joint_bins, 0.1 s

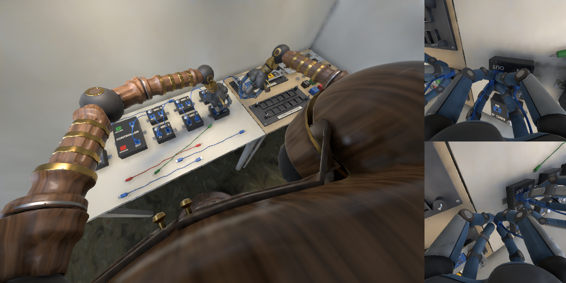R joints 85 76 -96 90 105 -74 -32, 617 -525 97, 14 50 -86, 82 43 39, 19, tips 0 -18 176, 18 -3 177, -3 20 178, -15 0 175. L joints -9 80 -100 70 87 -54 35, 620 -379 75, 1 -40 -91, -71 64 -30, 14, tips 0 14 176, 19 3 177, -3 -20 177, -13 0 175. Torso joints 333. Base. Camera 94 -35 758, 42 -21 -88, -46 -89 0

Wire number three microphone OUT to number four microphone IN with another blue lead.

128 128 128 128 128 128 128 5 128 128 128 128 128 128 128 128 128 128 128 128 128 127 128 128 128 128 128 0 128 124 125 123 128 123 128 133 123 133 128 124 128 128 128 128
